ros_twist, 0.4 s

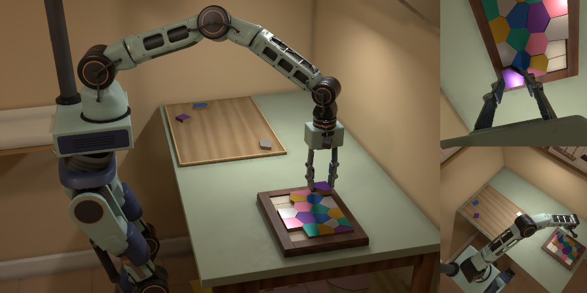R 621 -263 70, 0 -1 -100, -100 1 0, 49. Base. Camera 89 -1541 907, 16 87 -47, 98 -20 -3

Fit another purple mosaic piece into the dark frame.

twist: {linear: {x: -0.011, y: -0.007, z: -0.020}, angular: {x: 0.01, y: -0.02, z: 0.00}}
gripper: {position: 0.044}
cmd_vel: {linear: {x: 0.000, y: 0.000}, angular: {z: 0.000}}
